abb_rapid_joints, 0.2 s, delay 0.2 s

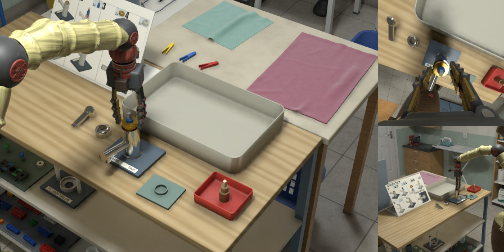R joints -15 13 18 86 0 64 159, 601 149 150, -1 -1 -100, 58 -81 0, 52. Torso joints 74. Camera -201 -964 1299, 51 55 -66, 73 -69 -1
MoveAbsJ [-14.7,12.6,17.8,85.7,-0.2,64.2,159.1], vmax, fine, tool0;
g_MoveTo 52.3;
Set_torso [73.8];

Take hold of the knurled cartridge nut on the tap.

MoveAbsJ [-14.6,12.5,18.1,85.8,0.1,63.4,124.3], vmax, fine, tool0;
